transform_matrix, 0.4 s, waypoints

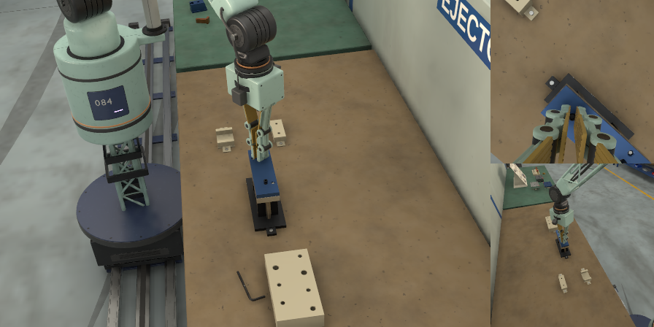R 788 375 996, 0 0 -100, 89 45 0, 8. Base. Camera 1993 101 1944, -77 15 -62, 25 97 -7
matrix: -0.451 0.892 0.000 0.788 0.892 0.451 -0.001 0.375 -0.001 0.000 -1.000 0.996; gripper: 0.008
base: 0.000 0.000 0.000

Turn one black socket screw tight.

matrix: 0.178 0.984 -0.002 0.789 0.984 -0.178 0.000 0.375 -0.001 -0.002 -1.000 0.997; gripper: 0.000
